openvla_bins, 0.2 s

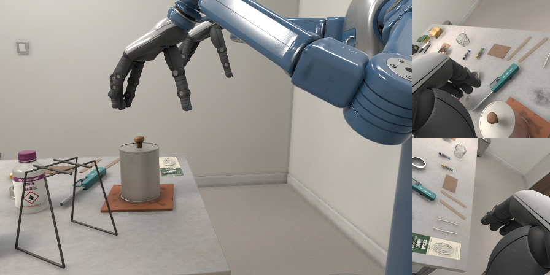R -8 -213 1130, -1 98 22, -99 -4 15, 136, tips 21 -15 175, 30 148 177, 6 149 178, -18 150 173, -40 147 146. L -125 -85 842, 0 98 22, 95 7 -32, 136, tips 21 16 175, 30 -149 177, 5 -149 178, -18 -150 173, -39 -145 147. Camera 346, 1 -98 -22

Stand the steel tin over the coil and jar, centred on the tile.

done
